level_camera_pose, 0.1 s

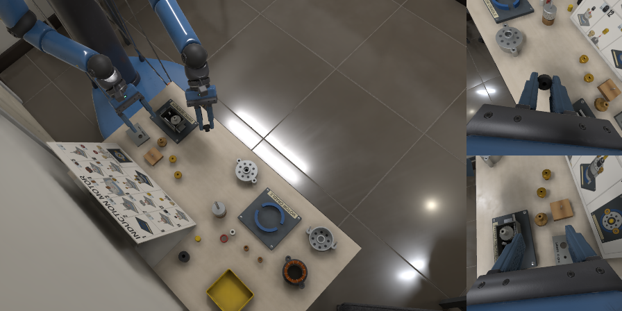R -414 1260 645, 45 74 -51, -76 0 -65, 71. L -194 1237 610, 8 69 -72, -99 1 -11, 23. Base. Camera 2146, -8 92 37, 100 9 0
R396815411545574449424500435071 L451809403508569428401501489023 B500500500

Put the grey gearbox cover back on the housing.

R388821409543574448423500436075 L452809403508569428401501489015
